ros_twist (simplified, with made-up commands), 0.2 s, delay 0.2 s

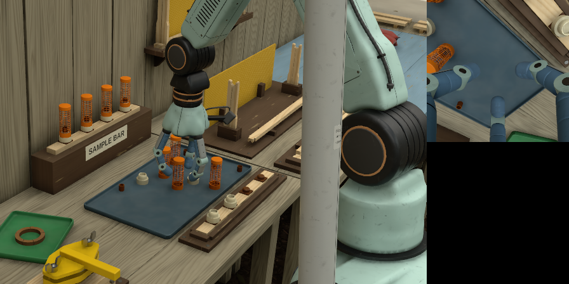R 407 40 98, 0 0 -100, -51 86 0, 44, tips 0 -30 147, 26 15 147, -26 15 147. Base. Camera -594 898 776, 66 -62 -42, -66 -75 7

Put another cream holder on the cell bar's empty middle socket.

twist: {linear: {x: 0.209, y: 0.002, z: -0.015}, angular: {x: 0.00, y: -0.03, z: 0.11}}
gripper: {position: 0.045}
thumb: {thumb_x: 0.000, thumb_y: 0.000, thumb_z: 0.000}
index: {index_x: 0.000, index_y: 0.000, index_z: 0.000}
middle: {middle_x: 0.000, middle_y: 0.000, middle_z: 0.000}
cmd_vel: {linear: {x: 0.000, y: 0.000}, angular: {z: 0.00}}
